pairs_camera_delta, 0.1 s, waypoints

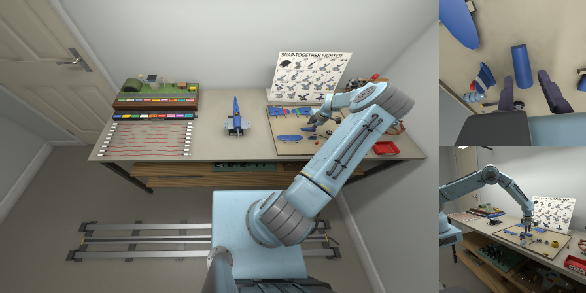R 546 -109 867, -1 53 85, -1 -85 53, 39. Base. Camera 722, 0 -53 -85

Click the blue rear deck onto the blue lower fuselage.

position x=-1 y=+1 z=+2 rotation rx=+0.1 ry=+0.2 rz=+0.1 | base forward=+0 left=+0 turn_left=+0.0
